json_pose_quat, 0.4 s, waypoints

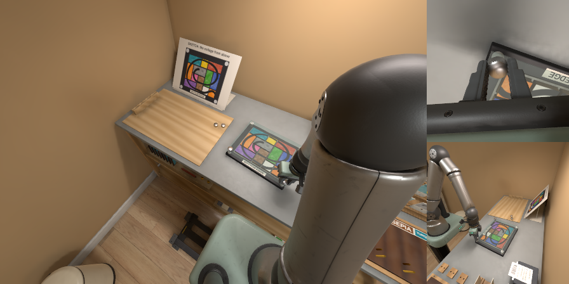R 355 62 58, 0 0 -100, -34 94 0, 23. Base. Camera -6 188 690, 49 30 -82, 53 -85 0
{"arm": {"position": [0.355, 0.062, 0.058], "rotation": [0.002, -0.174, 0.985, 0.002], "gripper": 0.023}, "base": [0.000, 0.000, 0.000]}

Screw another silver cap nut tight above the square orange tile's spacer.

{"arm": {"position": [0.355, 0.062, 0.057], "rotation": [0.001, -0.485, 0.875, 0.002], "gripper": 0.038}}
